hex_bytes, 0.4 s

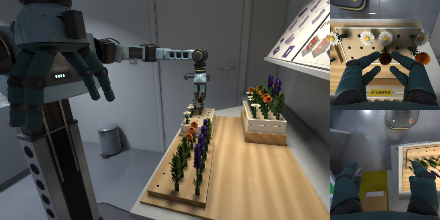R -152 66 259, 0 100 0, 42 0 91, 112, tips 19 -66 131, 19 66 131, -19 66 131, -19 -66 131. L 180 244 919, 0 100 0, 33 0 94, 21, tips 19 19 131, 19 -17 131, -19 -17 131, -19 19 131. Base. Camera 413, -2 32 95, 100 6 0

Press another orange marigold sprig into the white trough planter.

8008008008008008000008008008008008008008008008008008008007E757C703800800800C1E8018178028007CB8038007C68028008287FF800800800
